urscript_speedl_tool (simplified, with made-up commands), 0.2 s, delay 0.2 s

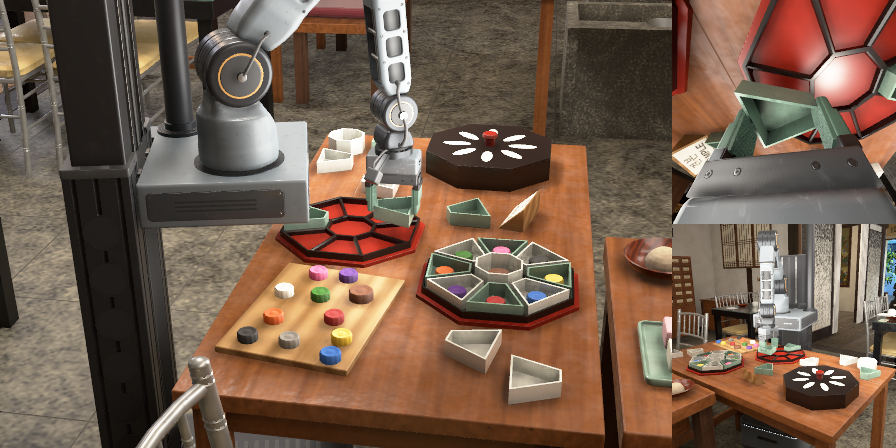R 92 762 1717, 0 100 0, -97 0 24, 73. Base. Camera 834, -1 42 91, 100 2 0

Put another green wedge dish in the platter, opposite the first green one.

speedl(in_tool([-0.001, 0.000, 0.076, 0.00, 0.00, 0.00]), a=5)
rq_move(74)
set_base([0.000, 0.000, 0.00])
